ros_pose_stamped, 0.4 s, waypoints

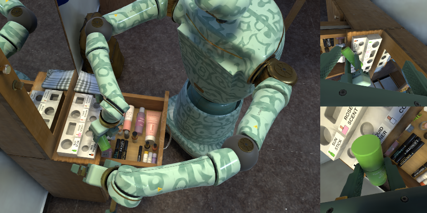R 632 -56 205, 26 -15 -95, -97 -5 -25, 36. L 740 97 358, 14 -60 -78, 59 -58 56, 110. Base. Camera 801 358 1133, -39 -35 -85, -75 65 8
right_pose: {position: {x: 0.6316, y: -0.0557, z: 0.2046}, orientation: {x: -0.710, y: 0.688, z: -0.147, w: 0.038}}
right_gripper: {position: 0.0365}
left_pose: {position: {x: 0.7404, y: 0.0966, z: 0.3581}, orientation: {x: 0.889, y: 0.319, z: -0.037, w: 0.327}}
left_gripper: {position: 0.1095}
base: {forward: 0.0000, left: 0.0000, turn_left: 0.000}

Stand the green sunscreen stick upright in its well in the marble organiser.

right_pose: {position: {x: 0.6672, y: -0.0798, z: 0.2325}, orientation: {x: -0.794, y: 0.534, z: -0.290, w: -0.013}}
right_gripper: {position: 0.0309}
left_pose: {position: {x: 0.7404, y: 0.0967, z: 0.3582}, orientation: {x: 0.889, y: 0.319, z: -0.037, w: 0.327}}
left_gripper: {position: 0.1100}
base: {forward: -0.0001, left: 0.0001, turn_left: 0.000}
